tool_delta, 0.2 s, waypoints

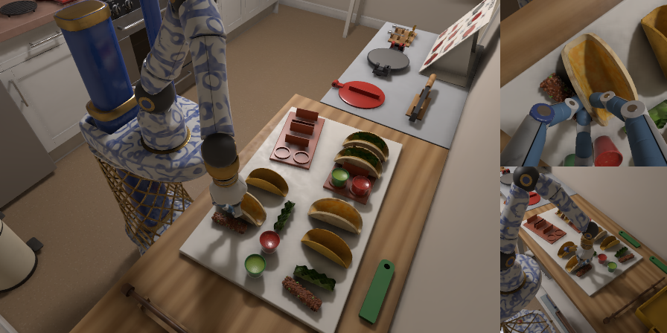R -40 719 499, 7 99 12, 100 -7 -5, 5, tips 0 -7 148, 13 9 147, -7 4 147. Base. Camera 785, 1 74 67, 100 -1 0

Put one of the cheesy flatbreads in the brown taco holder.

R500500500500500500495t500509495i489492494m510494493 B500500500
